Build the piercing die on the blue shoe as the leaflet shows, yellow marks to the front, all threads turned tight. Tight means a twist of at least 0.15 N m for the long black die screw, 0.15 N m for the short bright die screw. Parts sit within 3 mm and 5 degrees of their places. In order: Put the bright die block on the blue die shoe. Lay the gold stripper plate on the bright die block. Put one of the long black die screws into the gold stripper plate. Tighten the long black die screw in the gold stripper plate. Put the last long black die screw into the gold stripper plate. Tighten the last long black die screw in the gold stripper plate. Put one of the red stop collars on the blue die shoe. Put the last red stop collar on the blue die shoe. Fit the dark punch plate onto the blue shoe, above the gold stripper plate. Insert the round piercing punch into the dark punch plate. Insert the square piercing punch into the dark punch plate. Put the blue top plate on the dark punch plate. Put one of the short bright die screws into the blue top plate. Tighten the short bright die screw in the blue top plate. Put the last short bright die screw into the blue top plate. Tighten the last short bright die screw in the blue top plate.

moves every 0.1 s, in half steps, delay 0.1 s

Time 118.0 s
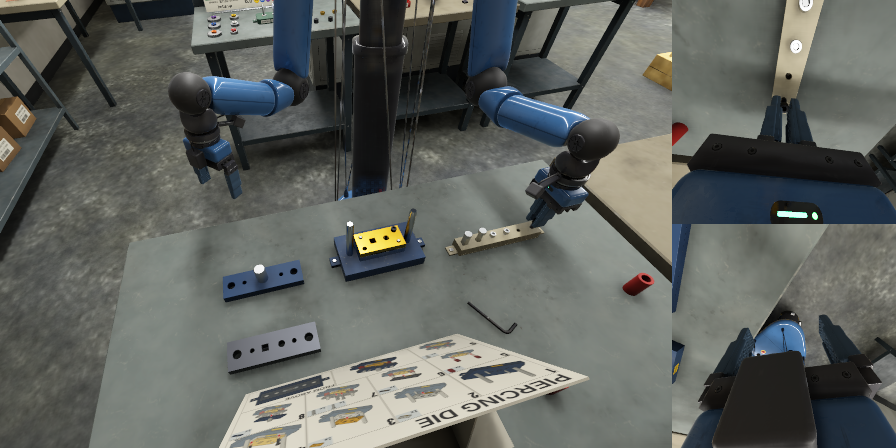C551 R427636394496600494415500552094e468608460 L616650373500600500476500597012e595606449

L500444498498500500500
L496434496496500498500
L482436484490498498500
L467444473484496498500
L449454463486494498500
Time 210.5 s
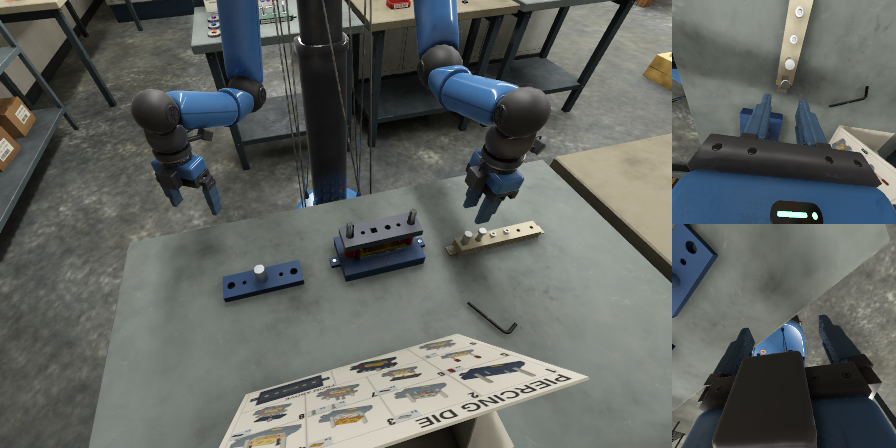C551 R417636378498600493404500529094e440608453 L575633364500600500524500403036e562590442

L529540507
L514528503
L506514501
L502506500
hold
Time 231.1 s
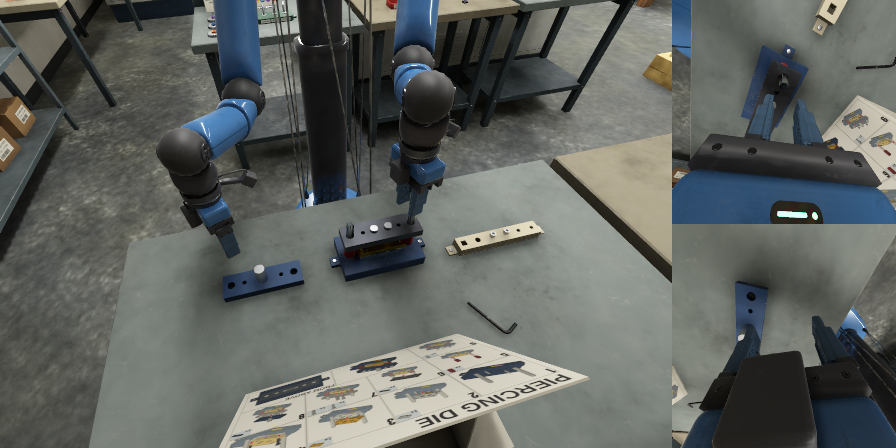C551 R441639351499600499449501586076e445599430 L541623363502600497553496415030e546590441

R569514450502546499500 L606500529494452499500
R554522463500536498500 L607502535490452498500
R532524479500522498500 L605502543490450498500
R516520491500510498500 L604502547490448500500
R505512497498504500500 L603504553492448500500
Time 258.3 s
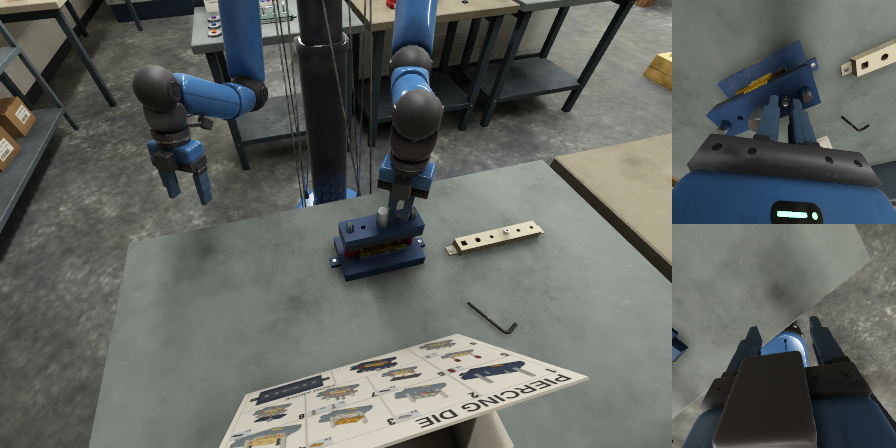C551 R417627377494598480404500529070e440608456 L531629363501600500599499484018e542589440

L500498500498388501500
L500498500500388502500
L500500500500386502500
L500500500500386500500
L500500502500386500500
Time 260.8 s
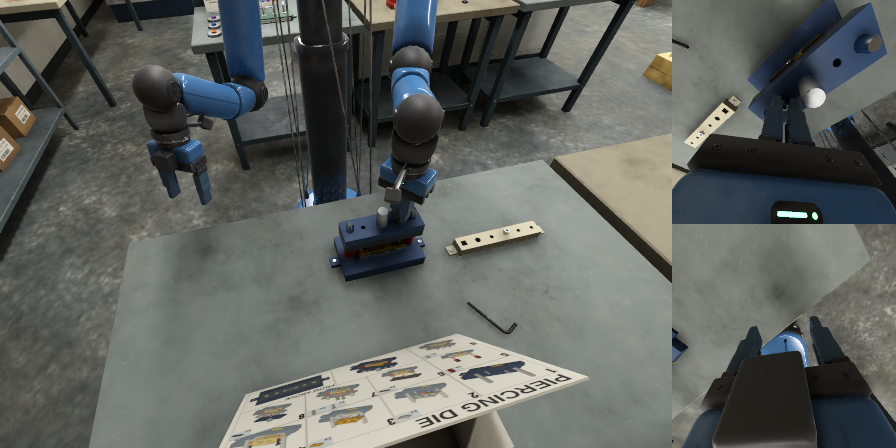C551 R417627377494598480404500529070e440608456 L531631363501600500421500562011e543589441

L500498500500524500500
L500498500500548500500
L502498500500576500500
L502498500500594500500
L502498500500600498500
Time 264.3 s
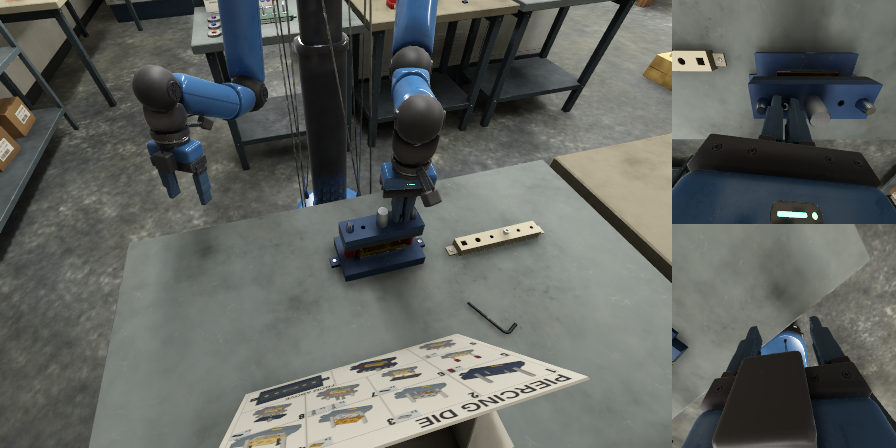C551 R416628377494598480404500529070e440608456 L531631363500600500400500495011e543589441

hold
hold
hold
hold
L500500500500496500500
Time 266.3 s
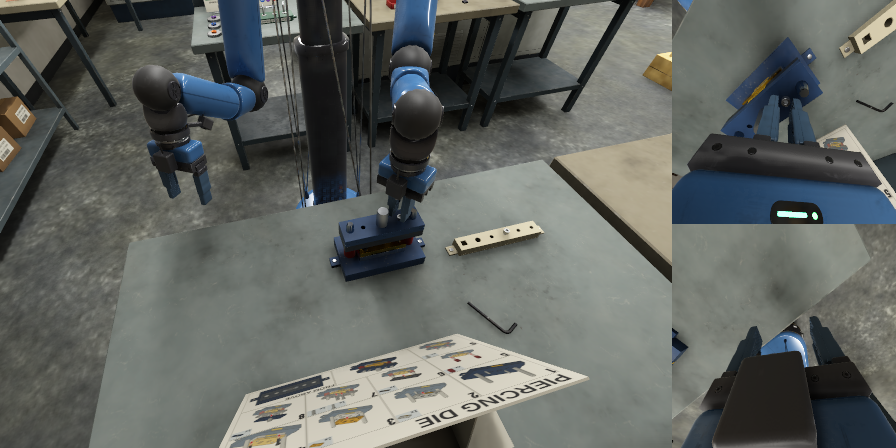C551 R417627377494598480404500529070e440608456 L531629363501600500585499448018e542589440

L500498500498384501500
L502500500500384500500
L500500500500384502500
L500498500498384501500
L500500502500384500500
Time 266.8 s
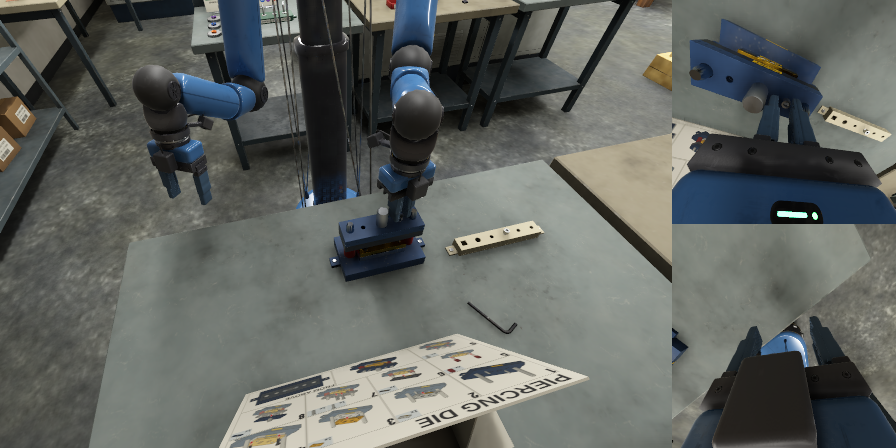C551 R417627377494598480404500529070e440608456 L531629363500600500578500563018e542589440

L500500502500386502500
L500498500500386502500
L504500501500384500500
L504500501500388500500
L504506501498414501500
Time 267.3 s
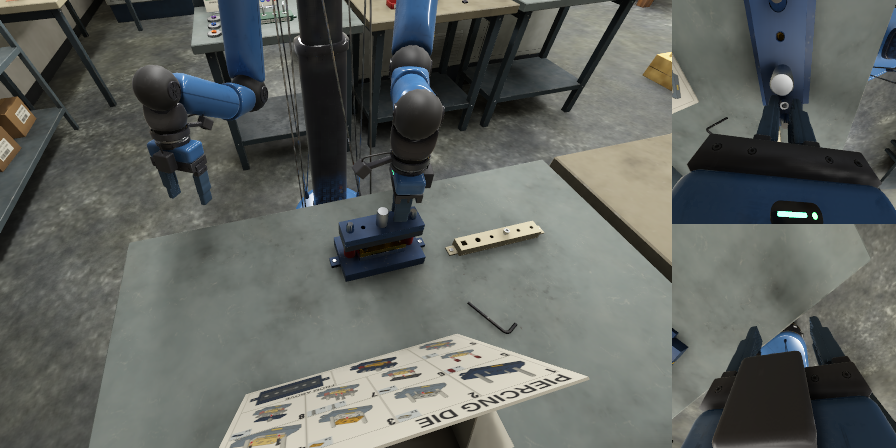C551 R417627377494598480404500529070e440608456 L531629363501600500479500598018e542589440

L504512501498444500500
L501510502500472500500
hold
L500500500
hold
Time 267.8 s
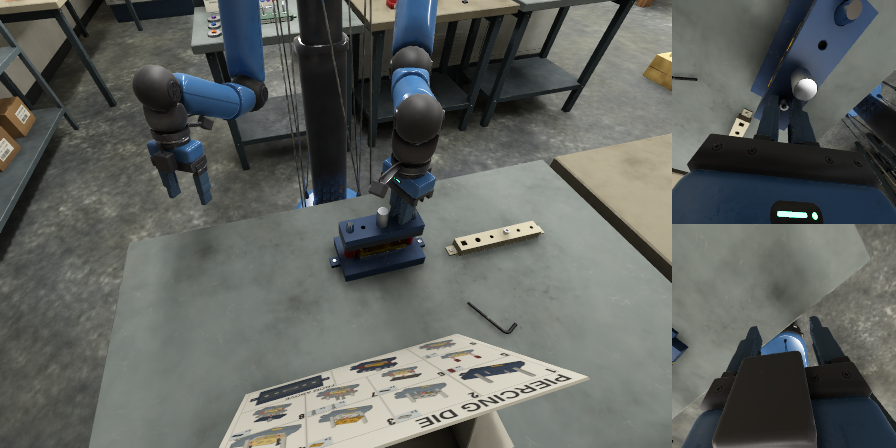C551 R417627377494598480404500529070e440608456 L532631363500600500446501584018e543589441

L500500500500500500482
hold
hold
hold
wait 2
L500500500500504500500
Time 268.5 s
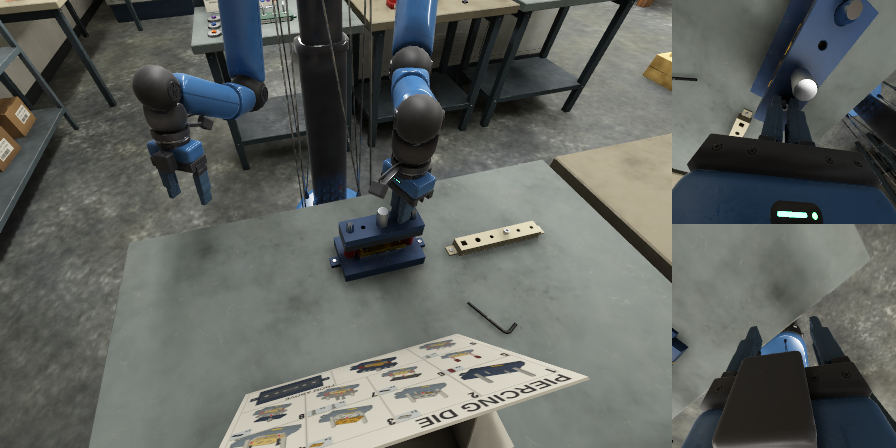C551 R417627377494598480404500529070e440608456 L532632363500600500445500584011e543589441

L500500500500516500500
L500500500500534500500
L500500500500562500500
L500500500500588500500
L500500500500600498500
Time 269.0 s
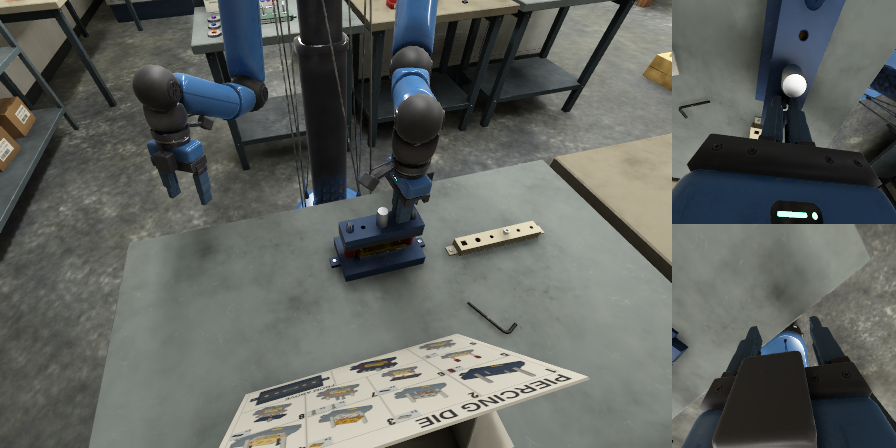C551 R417627377494598480404500529070e440608456 L532632363500600500489500599011e543589441

L500500500500602498500
L500500500500602498500
L500500500500602500500
L500500500500602500500
L500500500500602498500
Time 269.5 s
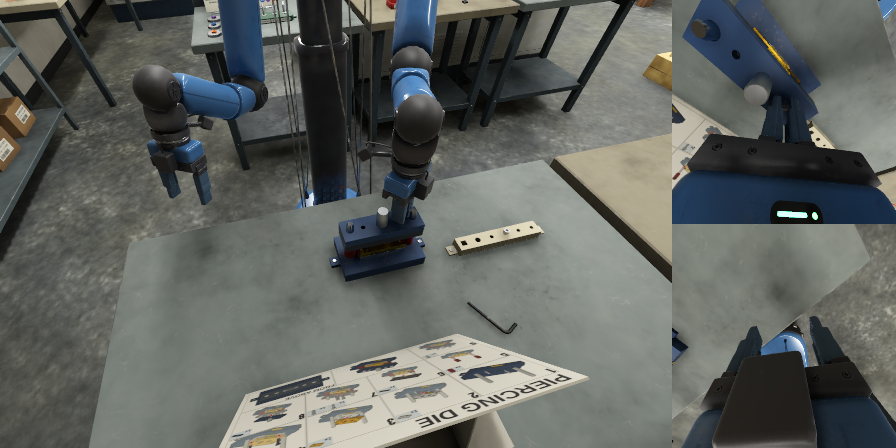C551 R417627377494598480404500529070e440608456 L531632363500600499577500564011e543589441

L500500500500602498500
L500500500500602498500
L500498500502602499500
L500498500502602499500
L500498500500602498500
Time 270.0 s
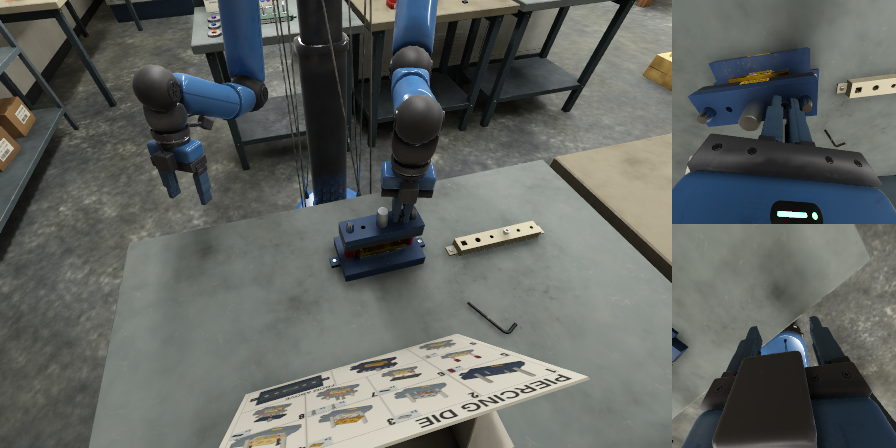C551 R417627377494598480404500529070e440608456 L531632363500600500598500482011e543589441

L500498500500602500500
L500498500500602500500
L502498500500602500500
L502498500500602498500
L502498500499602498500
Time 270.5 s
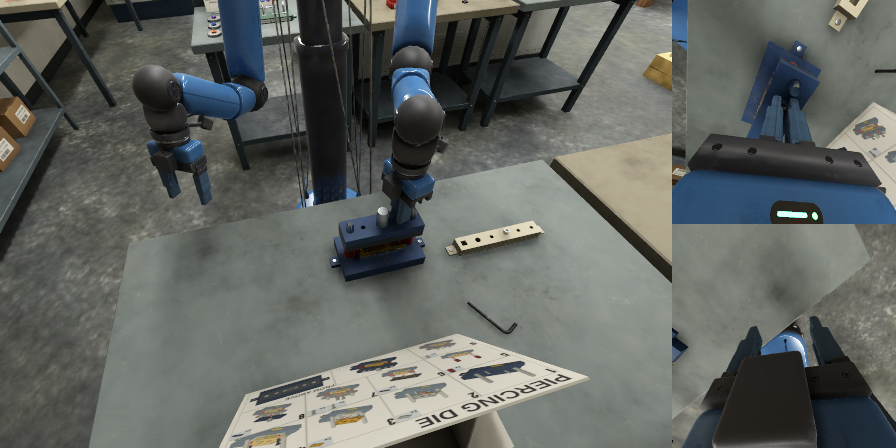C551 R416627377494598480404500529070e440608456 L531632363500600500539500408011e543589441

L500498500500602500500
L500498500500602500500
L502498500500600500500
L502498500499602498500
L502498500499602498500
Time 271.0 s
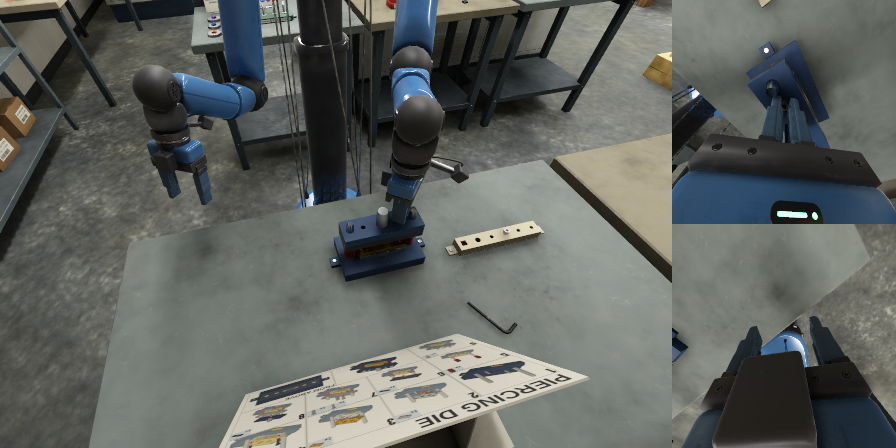C551 R416627377494598480404500529070e440608456 L531632363500600500438500422011e543589441

L500498500500602498500
L500498498500602500500
L500498498500594500500
L500498498500558500500
L500498498500520500500
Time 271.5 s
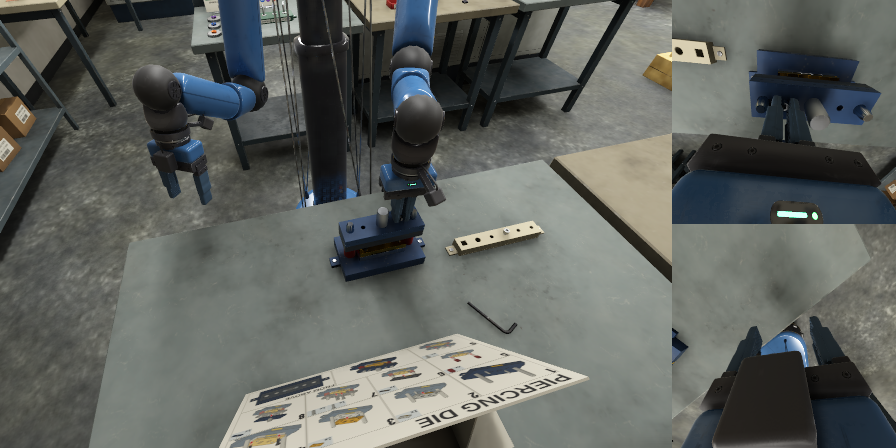C551 R417627377494598480404500529070e440608456 L531632363500600500400500491011e543589441

hold
hold
L500498498498500500510
L500498498498500500507
hold
L500498500
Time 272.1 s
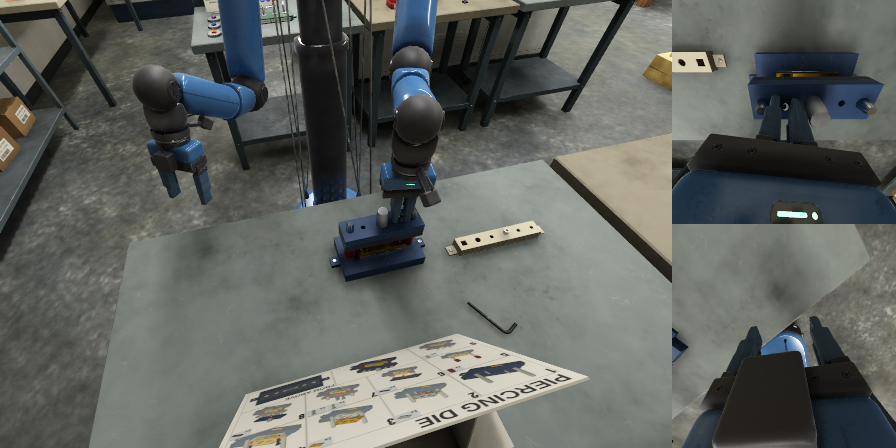C551 R417627377494598480404500529070e440608456 L531632363500600499400500496021e543589441

hold
hold
L500496502500488500500
L498490501500470500500
L496488499500442500500
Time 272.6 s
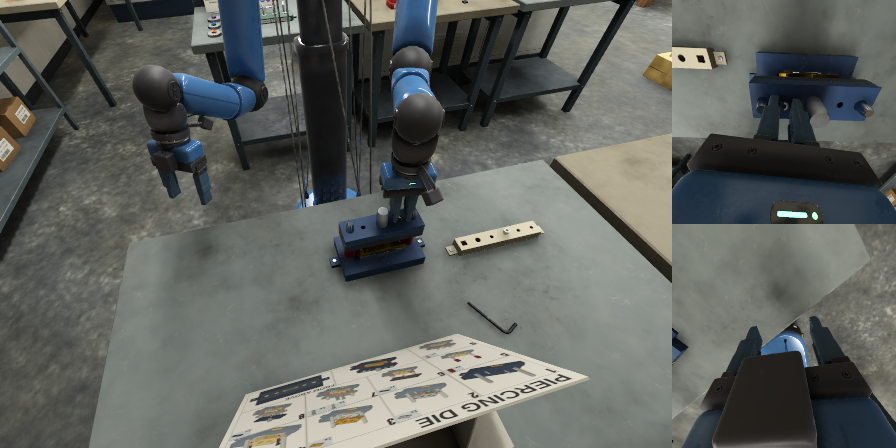C551 R417627377494598480404500529070e440608456 L531631363500600499401500488018e543589441

L496494499500410500500
L498500500500392502500
L498500500500386502500
L500500502500384502500
L500500502500384500500
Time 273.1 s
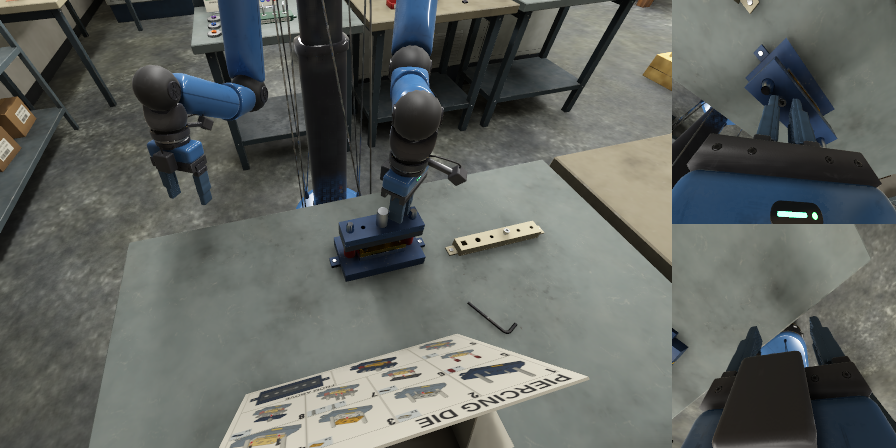C551 R417627377494598480404500529070e440608456 L530630363500600499459499409018e542589441

L502500500500384500500
L500498500500386502500
L500498500500384502500
L500500500500384502500
L500500500500384502500
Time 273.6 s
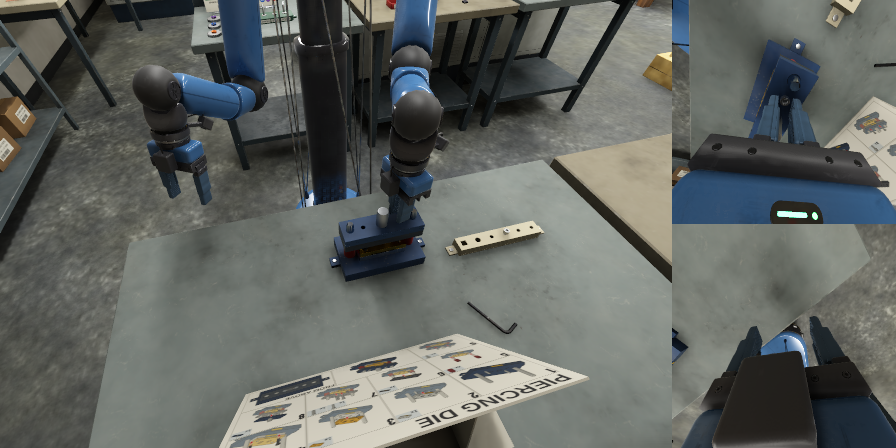C551 R417627377494598480404500529070e440608456 L531630363500600500564499423018e542589440

L500500502500384500500
L500498500500386500500
L500498500500386502500
L502500500500384502500
L502500500500384500500
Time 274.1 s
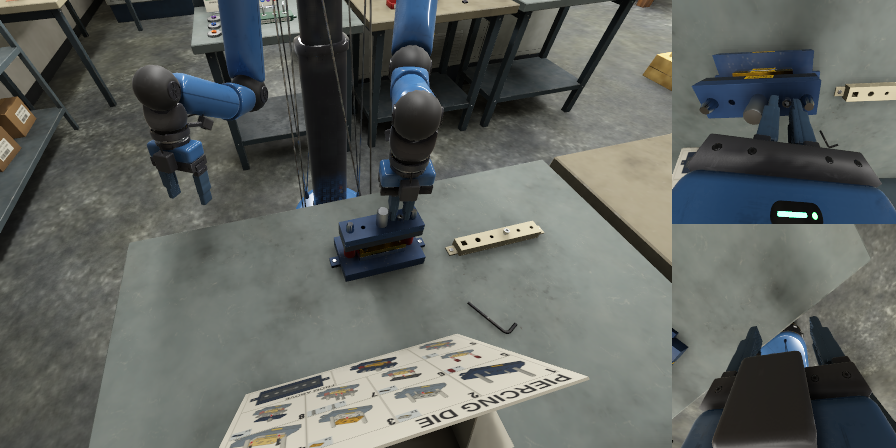C551 R417627377494598480404500529070e440608456 L531630363500600500597500522018e542589440

L500500500500384500500
L498498501498384501500
L500498502498384501500
L500500500500384502500
L502500500500384502500
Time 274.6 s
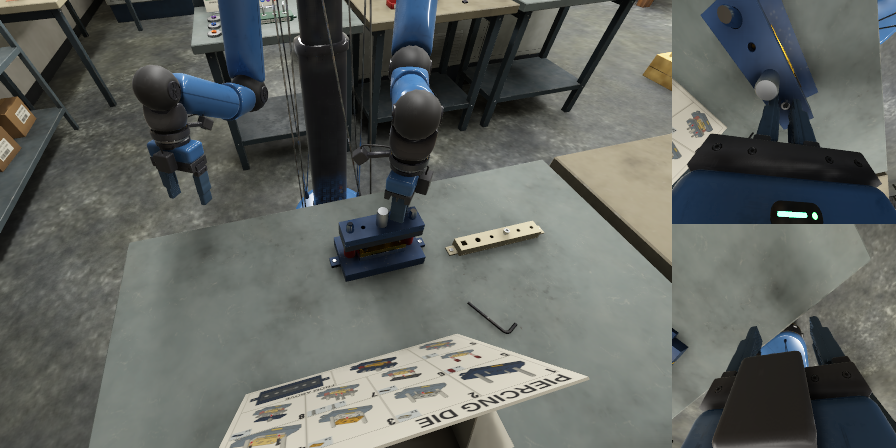C551 R417627377494598480404500529070e440608456 L531630363500600500533500594018e542589441

L504500501500386500500
L504504501500402500500
L504510501500428500500
L503512503500458500500
hold
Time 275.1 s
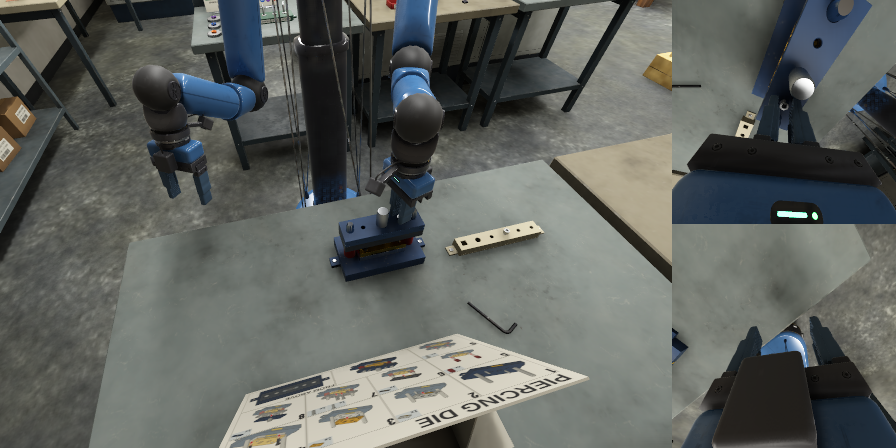C551 R417627377494598480404500529070e440608456 L531631363501600500449500586018e542589441

hold
hold
L498498500500500500482
hold
hold
hold
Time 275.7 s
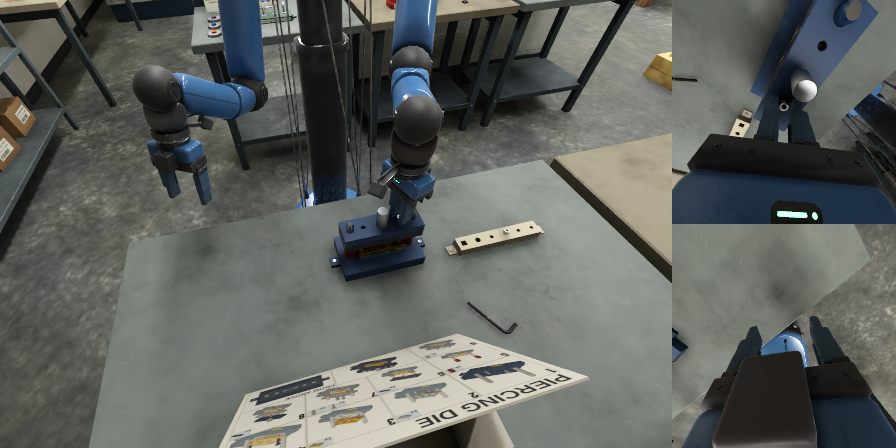C551 R417627377494598480404500529070e440608456 L531632363501600500446500584018e542589441

hold
hold
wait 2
L500500500500508500500
L500500500500522500500
L500500500500548500500
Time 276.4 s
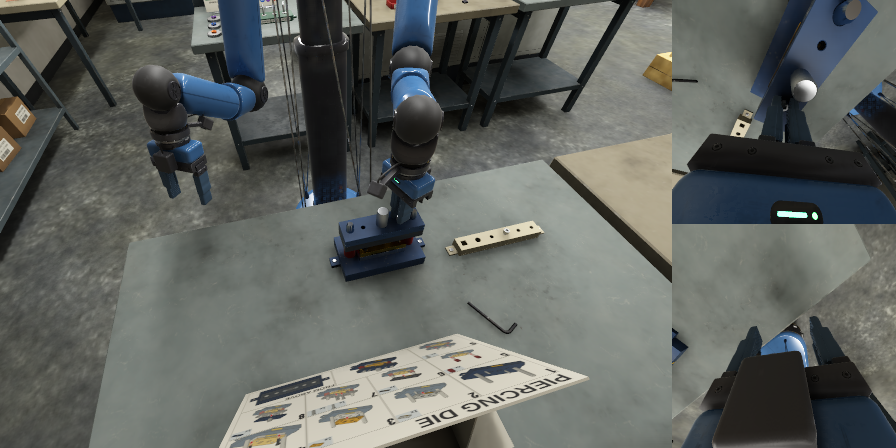C551 R417627377494598480404500529070e440608456 L531632363501600500450500587011e542589441

L500500500500578500500
L500500500500596500500
L500500500500600500500
L500500500500602500500
L500500500500602498500
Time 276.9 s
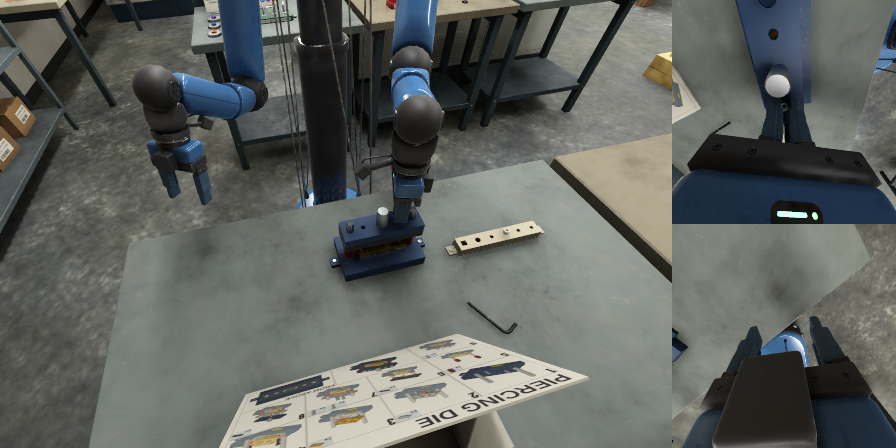C551 R417627377494598480404500529070e440608456 L531632363500600500518500598011e543589441

L500500500500602498500
L500498500500602498500
L500498498500602500500
L500498498500602500500
L500498498500602498500
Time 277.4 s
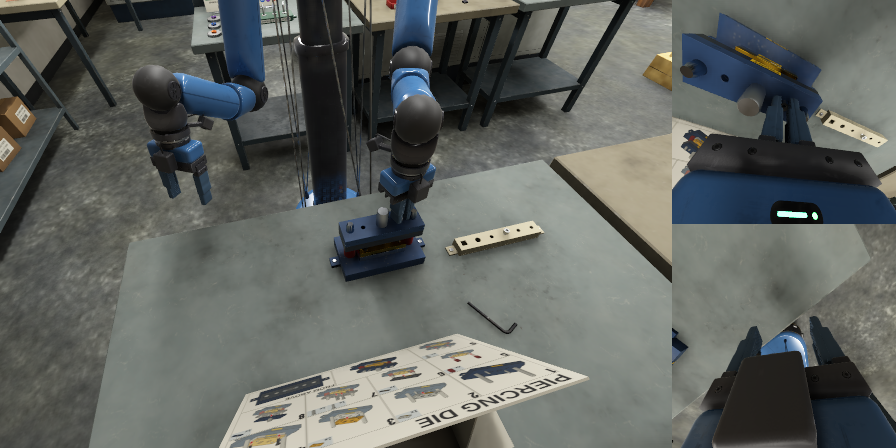C551 R417627377494598480404500529070e440608456 L531632363500600500592500539011e543589441

L500498498500602498500
L500498498500602498500
L499498498500602500500
L499498498500602500500
L498498500500602500500
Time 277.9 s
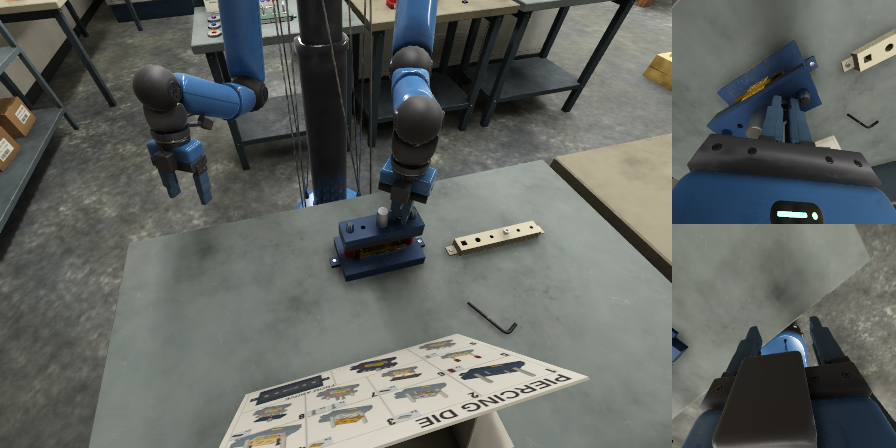C551 R417627377494598480404500529070e440608456 L531632363500600500578500437011e543589441

L498498500500602500500
L498498500500602500500
L498498500498602500500
L498498500498602500500
L498498500500602498500
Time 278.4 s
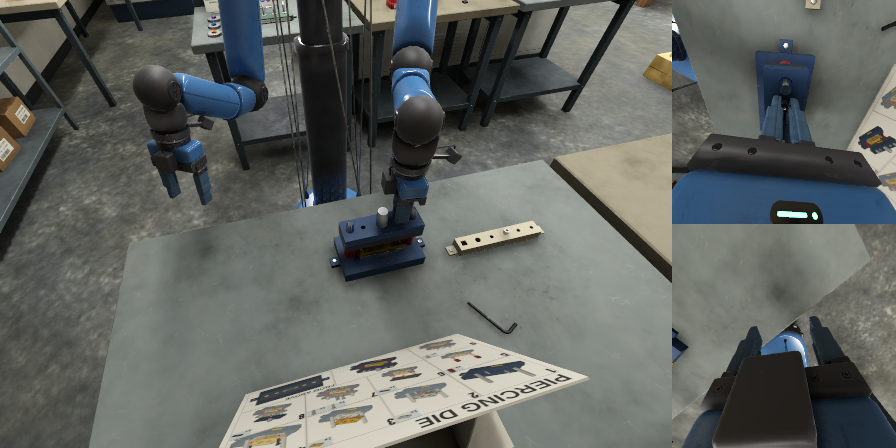C551 R417627377494598480404500529070e441608456 L532632363500600500491500400011e543589441

L498498500500602498500
L498498500500602500500
L498498500500602500500
L498498500500602500500
L500498500500602500500
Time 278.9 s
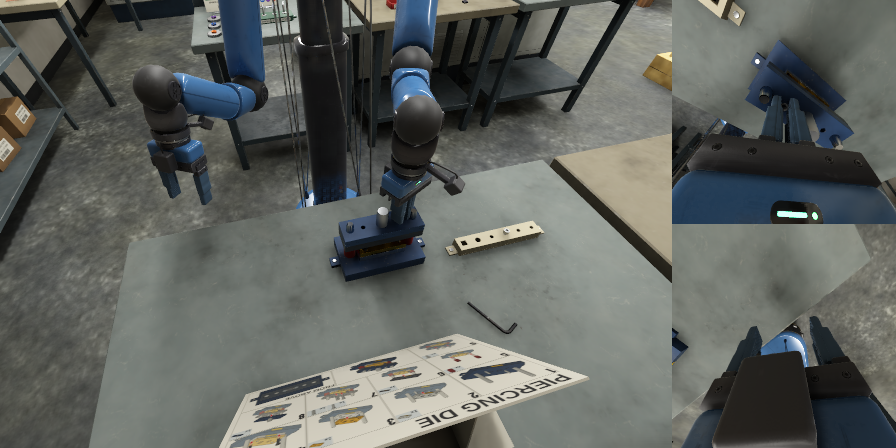C551 R417627377494598480404500529070e440608456 L531632363501600500418500443011e543589441

L500498500500578500500
L500498500500536500500
hold
hold
L498498500500500500510
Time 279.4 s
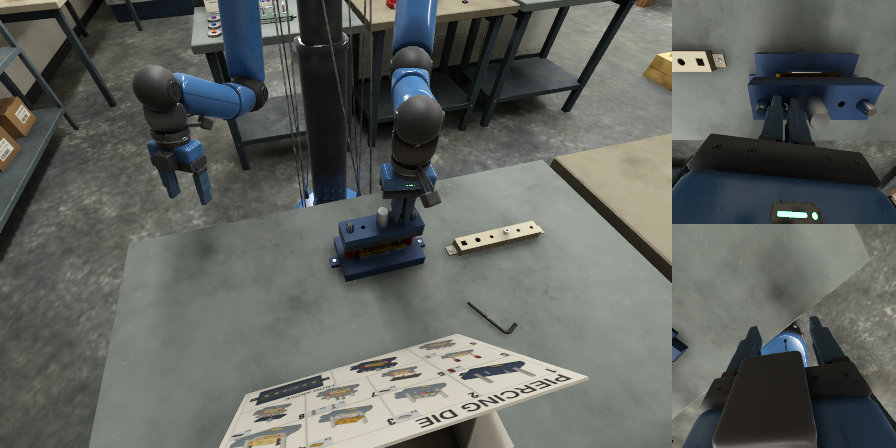C551 R417627377494598480404500529070e440608456 L531632363500600500400500495011e543589441

L498498500500500500507
hold
hold
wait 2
L501500502
hold
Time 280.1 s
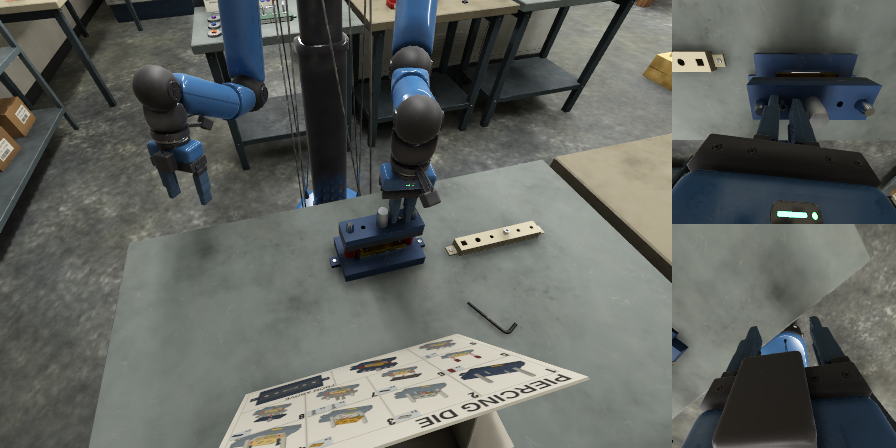C551 R416628377494598480404500529070e440608456 L531632363500600500400500495018e543589441

L502498500500496500500
L498492500500480500500
L496488499500460500500
L496492499500428500500
L496496501500398500500
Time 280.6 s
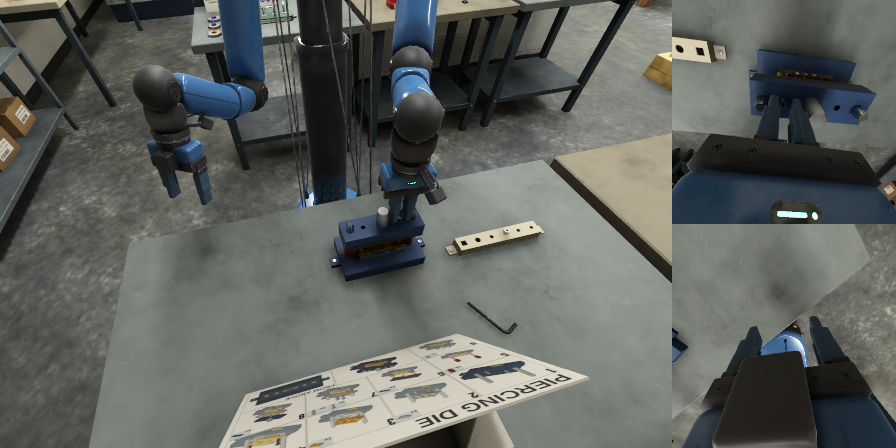C551 R417627377494598480404500529070e440608456 L531630363500600500402500479018e542589440

L498498501500386500500
L500500500500384502500
L502500500500384502500
L502500500500384500500
L500500500500384500500
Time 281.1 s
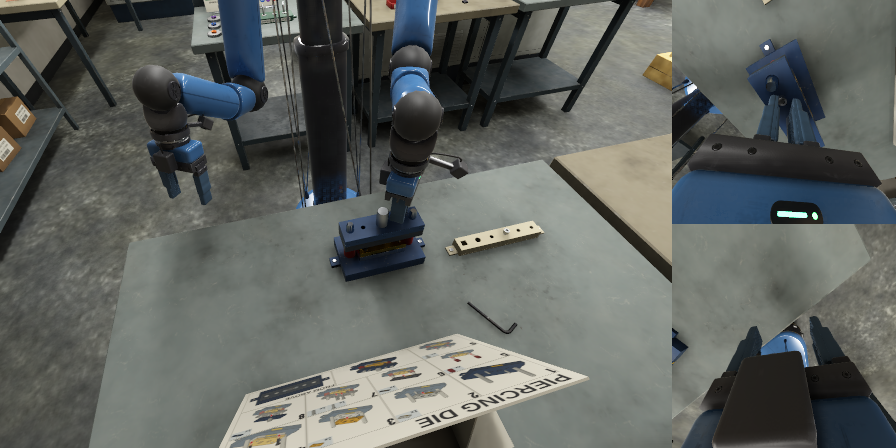C551 R417627377494598480404500529070e440608456 L531630363500600500469500405018e542589440

L498498500500386500500
L500498500500386502500
L500500500498384501500
L500500502500384500500
L500500502500384500500
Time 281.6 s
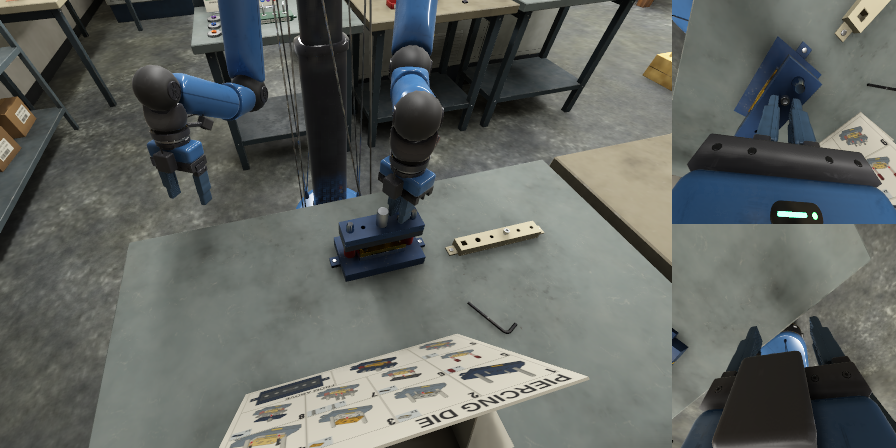C551 R417627377494598480404500529070e440608456 L530630363500600499572499430018e542589440

L500498500500384502500
L500498500500384502500
L502500500500384500500
L500500500500384500500
L500500500498384501500
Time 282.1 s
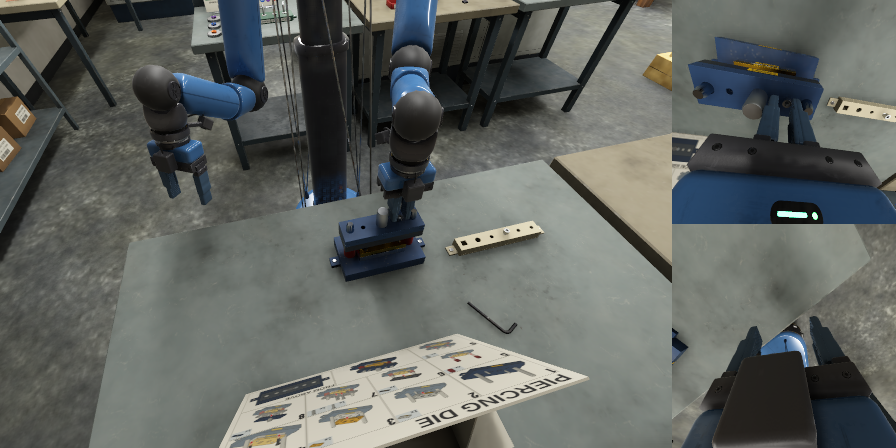C551 R417627377494598480404500529070e440608456 L531630363501600500590499544018e542589440

L500498500498384501500
L500500502500384502500
L500500502500384502500
L502500500500386500500
L504500501500390500500
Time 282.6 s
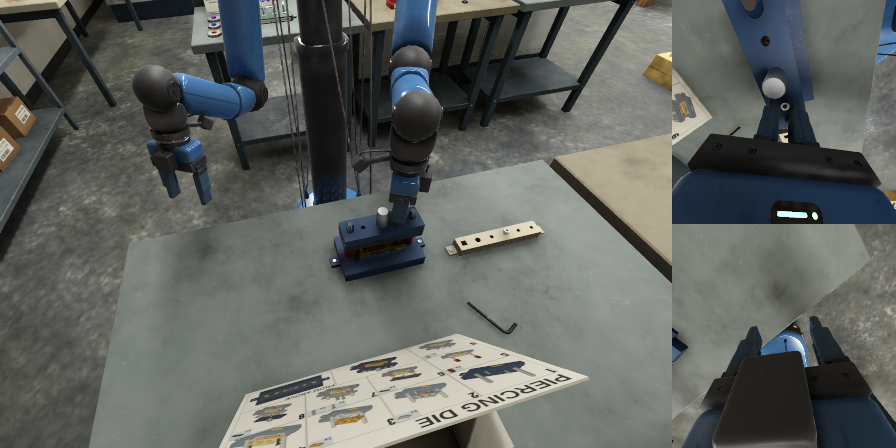C551 R417627377494598480404500529070e440608456 L530630363500600500501500600018e542589440

L504506501500414502500
L504512501500444502500
L501510502500472500500
hold
L500500500
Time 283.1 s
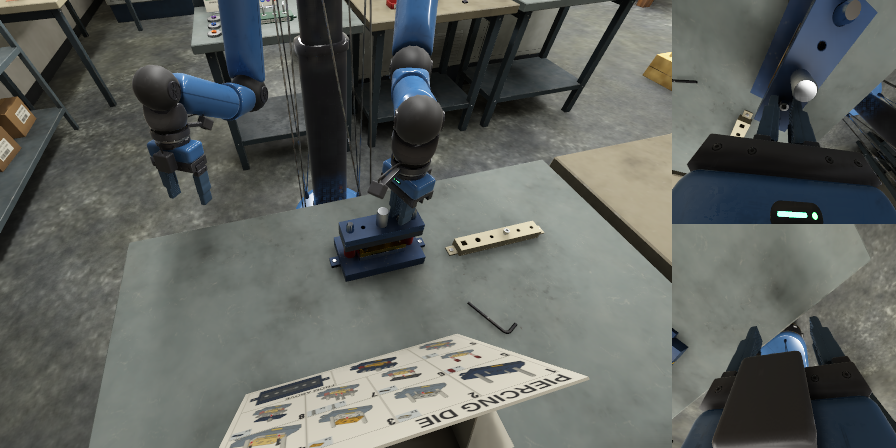C551 R417627377494598480404500529070e440608456 L531632363500600500446500584018e543589441

hold
L500498500500500500482
hold
L502500500
hold
hold
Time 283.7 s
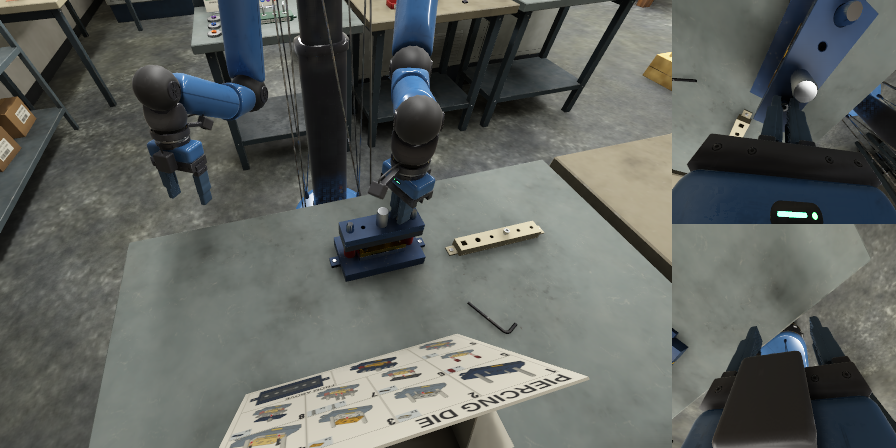C551 R416627377494598480404500529070e440608456 L531632363500600500446500584011e543589441

hold
L502500500500502500500
L502500500500516500500
L502500500500534500500
L502500500500564498500
L502500500500592498500
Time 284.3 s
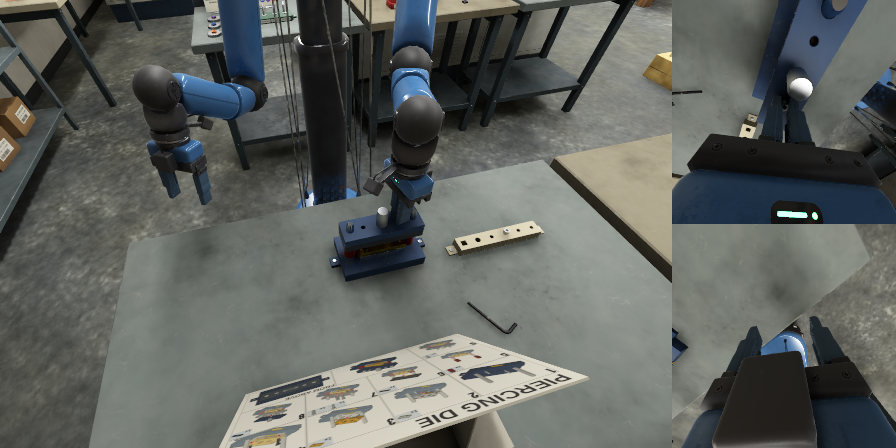C551 R416627377494598480404500529070e440608456 L531632363500600500471500596011e543589441

L502500500500604500500
L502500500500606500500
L502500500500606498500
L502500500500606498500
L502500499500606498500
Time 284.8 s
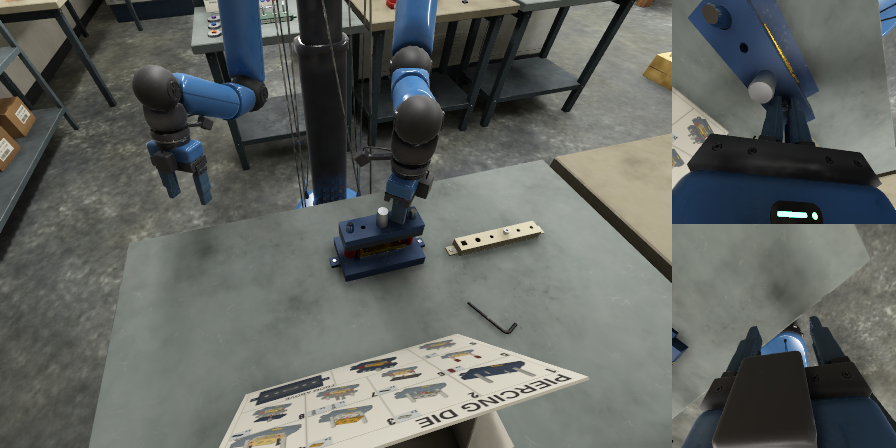C551 R416627377494598480404500529070e440608456 L531632363500600500566500575011e543589441

L502500499500606498500
L502500499500604498500
L502500499500604498500
L500500498500606498500
L500500498500606498500
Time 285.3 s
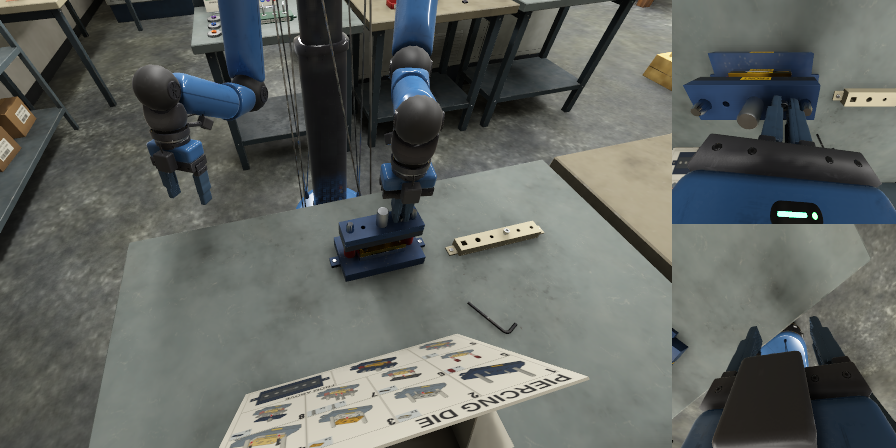C551 R417627377494598480404500529070e440608456 L531632363500600500600500494011e543589441

L500500498500606500500
L500500498500606500500
L500500498500606498500
L500500500500606498500
L500500500500606500500
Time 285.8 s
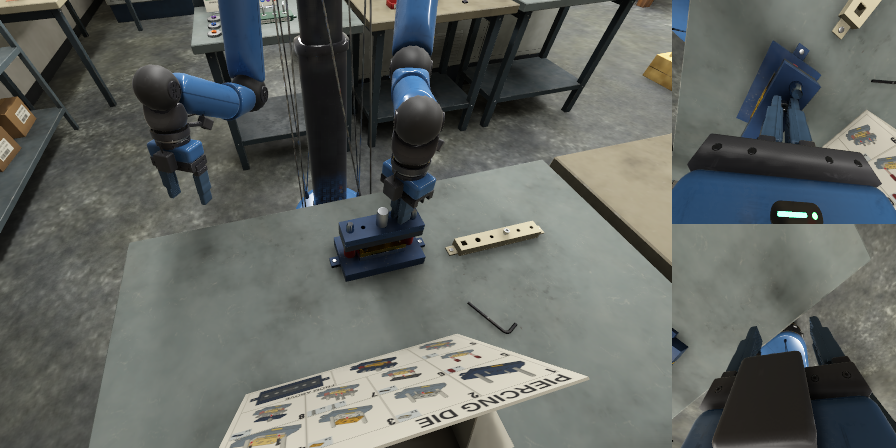C551 R417627377494598480404500529070e440608456 L532632363501600500538500408011e543589441

L500500500500606500500
L500500500500606500500
L500500500500606500500
L500500500500606498500
L500498500500606498500
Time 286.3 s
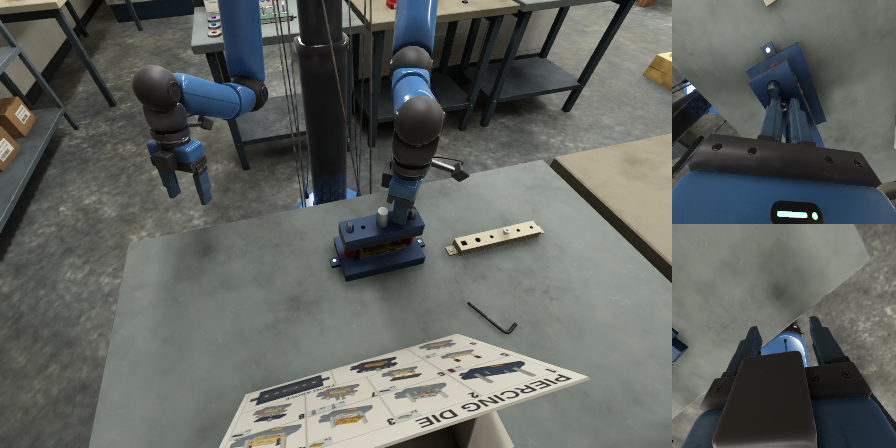C551 R417627377494598480404500529070e440608456 L532632363501600500442501418012e543589441

L500498500500606500500
L500500500500600500500
L500500500500562500500
L500500502500522500500
hold
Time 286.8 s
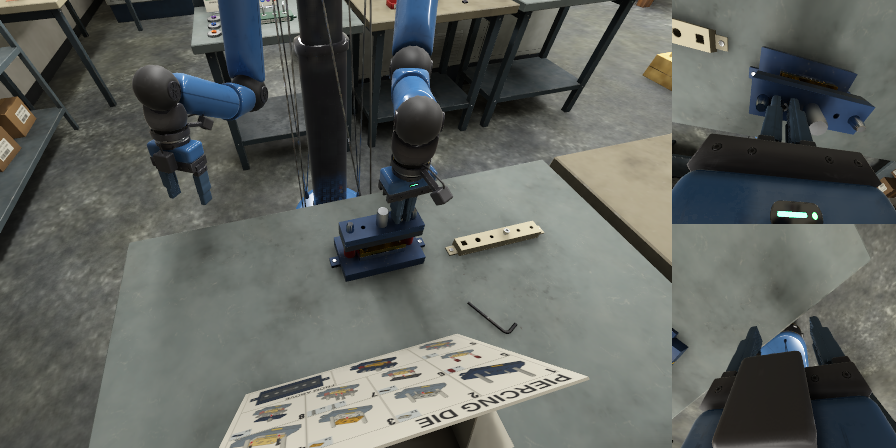C551 R417627377494598480404500529070e440608456 L531632363500600500404500472012e543589441

hold
L500500502500500500510
L500500502500500500506
hold
hold
L500498500
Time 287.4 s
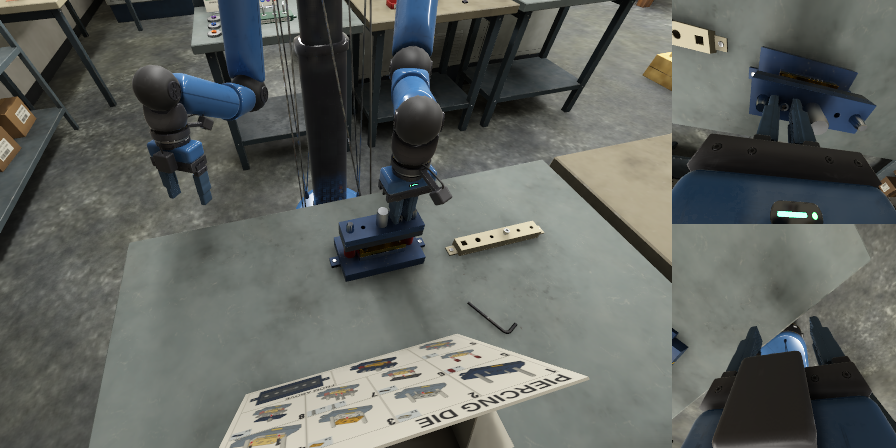C551 R417627377494598480404500529070e440608456 L531632363500600500404500473018e543590441

hold
hold
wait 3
L500490500
L500478500
L502462500500498500500
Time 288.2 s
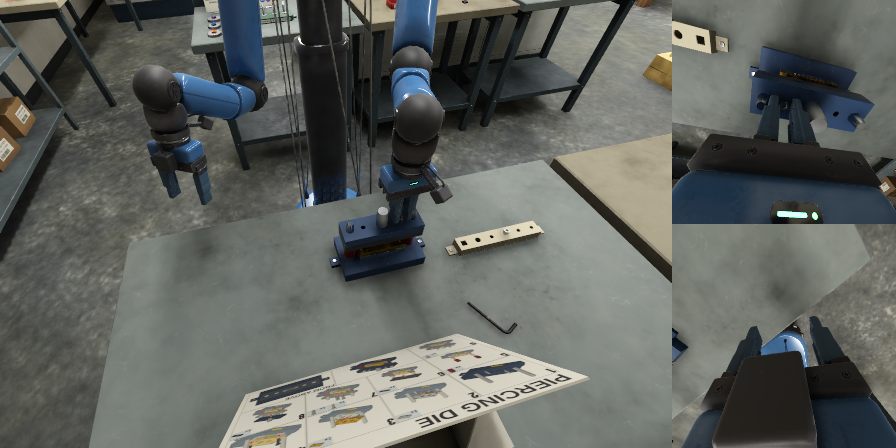C551 R417627377494598480404500529070e440608456 L531631363500600500404500473018e543589441

L504450501500492500500
L511448498496478501500
L519458496489462502500
L530474497491442504500
L538488496495426505500
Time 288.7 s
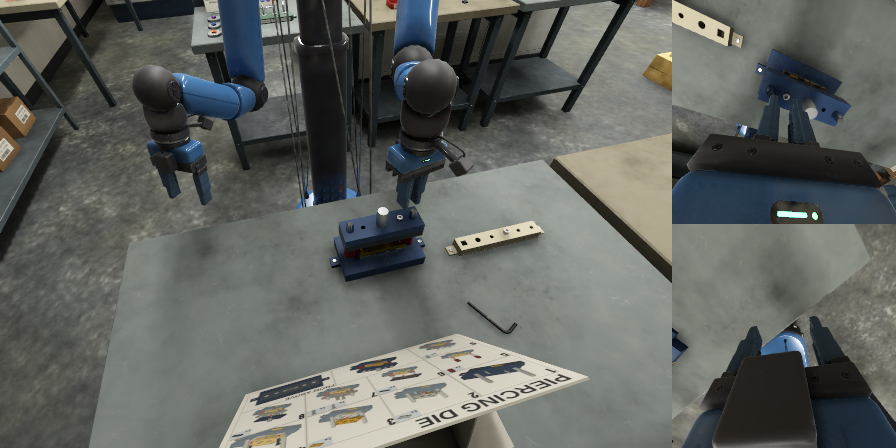C551 R416627377494598480404500529070e440608456 L536618362500600494416496446018e544589440

L542496495499418506500
L544500498501416506500
L544500498501416504500
L542500497501416504500
L542500497501414504500
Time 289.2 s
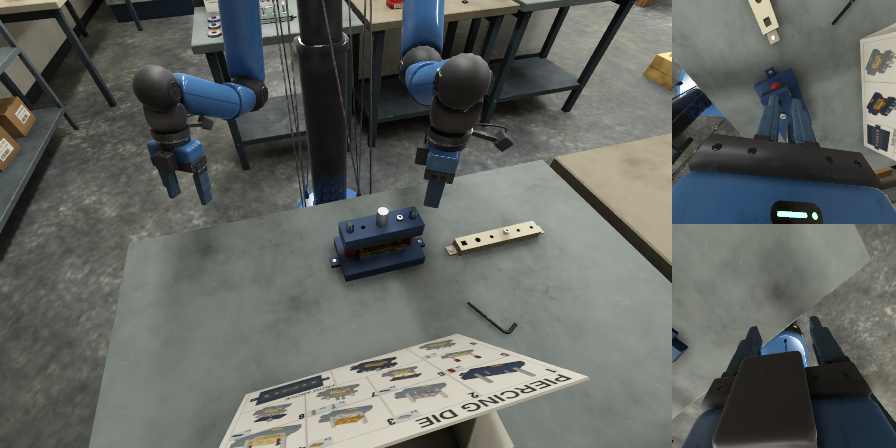C551 R417627377494598480404500529070e440608456 L548618361500600494481494402018e549589440

L543504500503414505500
L543508500505414503500
L545512502507414504500
L543516502505416503500
L542520504504416501500
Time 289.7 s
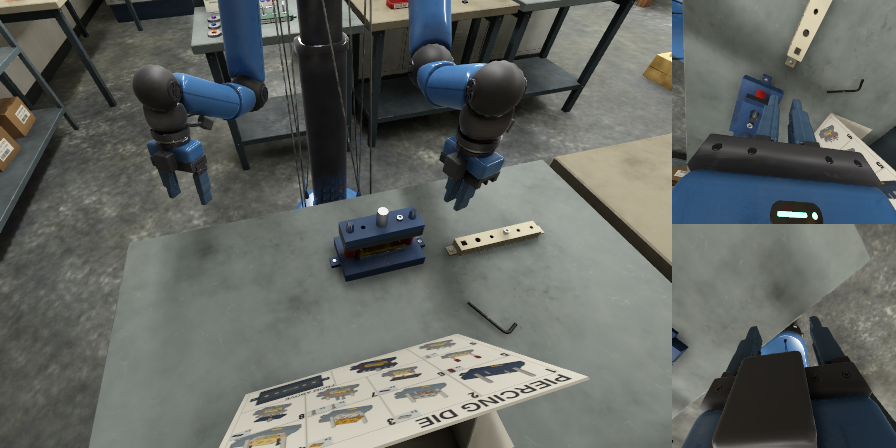C551 R417627377494598480404500529070e440608456 L559620361500600498553498415018e554588438

L542520504502414500500
L544522504500414500500
L544522506500414500500
L541522508500414500500
L544520506498416500500
